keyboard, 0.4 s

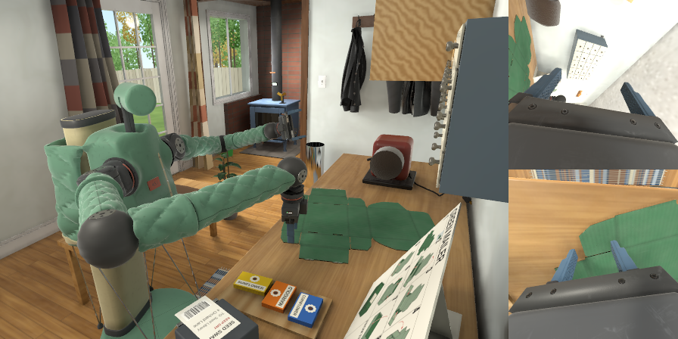R 99 539 909, 2 99 10, 23 -10 97, 62. L 200 330 1509, 58 -32 -74, -14 -94 30, 110. Base. Camera 570, -1 34 94, 100 4 0

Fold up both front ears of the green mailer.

L> d2 r3 s33 i10 q2 l10
